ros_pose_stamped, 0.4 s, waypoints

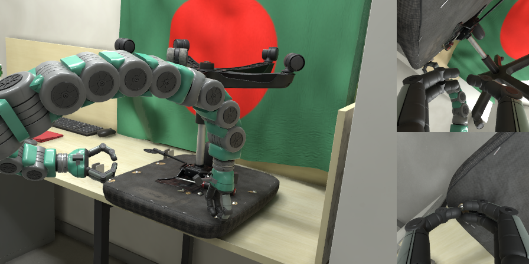R 655 -589 64, -1 1 -100, 72 70 0, 2, tips 0 -12 128, 12 8 130, -12 6 129. L 680 -235 152, 58 -82 1, 58 42 70, 11, tips 0 15 130, 12 -13 131, -12 -14 131. Camera -406 -931 591, 90 36 -25, 39 -92 7
right_pose: {position: {x: 0.6553, y: -0.5887, z: 0.0642}, orientation: {x: -0.390, y: -0.921, z: -0.002, w: 0.004}}
right_gripper: {position: 0.0018}
right_thumb: {thumb_x: 0.0000, thumb_y: -0.0118, thumb_z: 0.1284}
right_index: {index_x: 0.0115, index_y: 0.0080, index_z: 0.1297}
right_middle: {middle_x: -0.0115, middle_y: 0.0061, middle_z: 0.1295}
left_pose: {position: {x: 0.6804, y: -0.2352, z: 0.1523}, orientation: {x: 0.536, y: 0.458, z: -0.064, w: 0.706}}
left_gripper: {position: 0.0110}
left_thumb: {thumb_x: 0.0000, thumb_y: 0.0147, thumb_z: 0.1297}
left_index: {index_x: 0.0115, index_y: -0.0133, index_z: 0.1305}
left_middle: {middle_x: -0.0115, middle_y: -0.0135, middle_z: 0.1310}

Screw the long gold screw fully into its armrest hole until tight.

right_pose: {position: {x: 0.6510, y: -0.5914, z: 0.0631}, orientation: {x: -0.783, y: -0.621, z: 0.001, w: 0.003}}
right_gripper: {position: 0.0004}
right_thumb: {thumb_x: 0.0000, thumb_y: -0.0104, thumb_z: 0.1281}
right_index: {index_x: 0.0115, index_y: 0.0061, index_z: 0.1294}
right_middle: {middle_x: -0.0115, middle_y: 0.0061, middle_z: 0.1294}
left_pose: {position: {x: 0.6805, y: -0.2352, z: 0.1523}, orientation: {x: 0.536, y: 0.458, z: -0.064, w: 0.706}}
left_gripper: {position: 0.0109}
left_thumb: {thumb_x: 0.0000, thumb_y: 0.0148, thumb_z: 0.1297}
left_index: {index_x: 0.0115, index_y: -0.0136, index_z: 0.1307}
left_middle: {middle_x: -0.0115, middle_y: -0.0136, middle_z: 0.1309}
